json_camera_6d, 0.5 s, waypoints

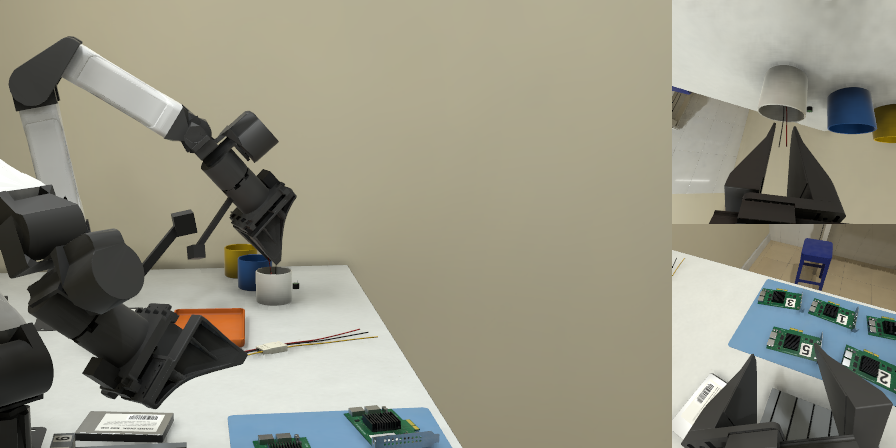R -123 134 1175, 70 56 44, 55 -4 -83, 75. L -107 54 1852, 59 66 47, -48 -18 86, 22. Camera 478, 1 -98 -19
{"right": {"position": [-0.123, 0.134, 1.175], "rotation": [0.453, -0.826, 0.335, 0.551, -0.035, -0.834], "gripper": 0.075}, "left": {"position": [-0.107, 0.054, 1.852], "rotation": [-0.650, 0.731, -0.210, -0.482, -0.182, 0.857], "gripper": 0.022}}

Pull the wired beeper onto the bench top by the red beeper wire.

{"right": {"position": [-0.123, 0.134, 1.175], "rotation": [0.453, -0.826, 0.335, 0.551, -0.035, -0.834], "gripper": 0.075}, "left": {"position": [-0.098, 0.053, 1.855], "rotation": [-0.634, 0.747, -0.200, -0.477, -0.174, 0.862], "gripper": 0.020}}
